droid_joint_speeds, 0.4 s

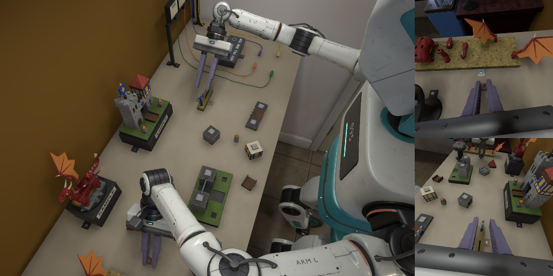R joints 66 38 -43 55 -79 93 -76, 591 -226 951, 4 72 -70, 100 -4 1, 29. L joints 96 31 -117 73 -102 94 137, 544 369 867, -5 57 -82, 100 8 0, 15. Torso joints 336. Base. Camera 349 447 1715, 17 -51 -84, -95 -31 0

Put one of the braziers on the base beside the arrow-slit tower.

[0.00, 0.00, 0.00, 0.00, 0.00, 0.00, 0.00, 0.77, 0.22, 0.10, 0.05, 0.48, -0.03, 0.10, -0.04, 1.00, 0.000, 0.000, 0.000, 0.000]
